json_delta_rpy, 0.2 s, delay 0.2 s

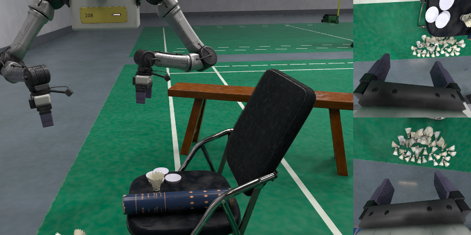R 461 -188 698, 4 9 -99, 94 33 7, 94. L 258 172 718, 4 -6 -100, 98 -22 5, 94. Base. Camera 1737 266 1139, -94 3 -33, 4 100 -2

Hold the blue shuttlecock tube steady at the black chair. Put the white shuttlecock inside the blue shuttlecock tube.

{"right": {"position": {"x": 0.1, "y": 0.5, "z": -22.2}}, "left": {"position": {"x": 0.1, "y": 0.5, "z": -22.1}}}
